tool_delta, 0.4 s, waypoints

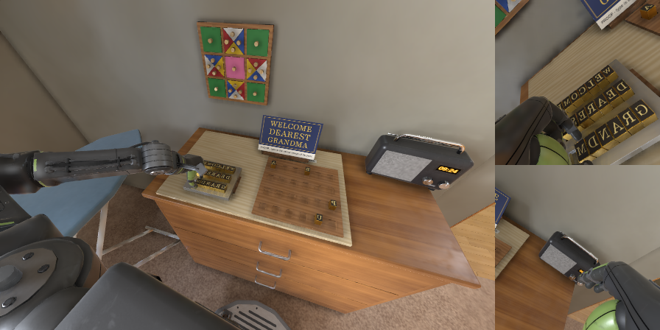R 446 181 177, 0 100 0, 40 0 92, 96, tips 15 -12 123, 21 106 124, 4 106 125, -13 107 122, -28 104 102. L -175 482 406, -2 100 1, -27 0 -96, 16, tips 15 -25 124, 15 -69 125, 7 -44 66, -10 -42 57, -22 -41 53. Base. Head 24 45. Camera 534, 0 71 71, 100 0 0

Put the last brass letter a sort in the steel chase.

R499500500500500500500 L520486475500500500501t500501500i500500500m499500507r500502508l501502506 B500500500
